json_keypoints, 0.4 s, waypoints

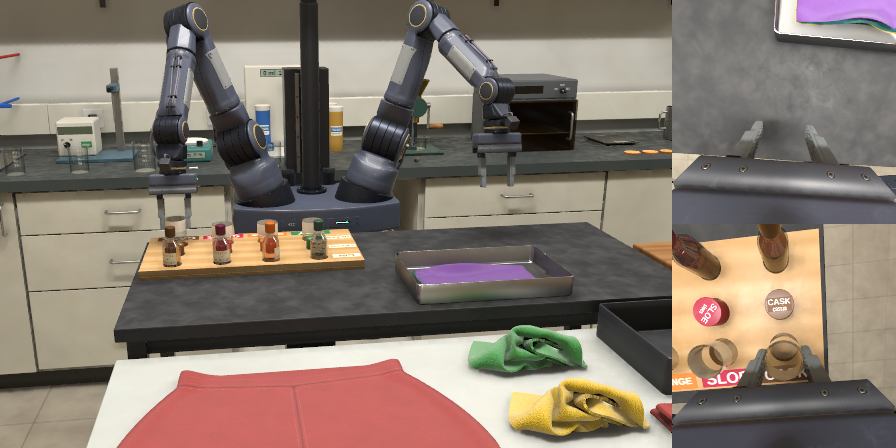R 323 -369 76, 19 0 -98, -1 -100 0, 48. L 355 421 157, 17 0 -99, -1 -100 0, 59. Base. Camera 2005 -223 550, -95 14 -28, 15 99 -1
{"right": {"points": [299.9, -369.3, 194.0, 323.0, -335.6, 76.3, 322.1, -403.4, 76.2]}, "left": {"points": [334.9, 421.4, 274.8, 354.8, 381.5, 156.6, 356.0, 461.0, 156.6]}, "base": [0.0, 0.0, 0.000]}

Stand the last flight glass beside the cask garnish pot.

{"right": {"points": [300.3, -368.0, 192.6, 323.5, -335.5, 74.7, 322.6, -401.1, 74.7]}, "left": {"points": [334.5, 422.0, 274.6, 354.8, 382.0, 156.4, 356.0, 461.4, 156.4]}, "base": [0.0, -0.7, 0.000]}
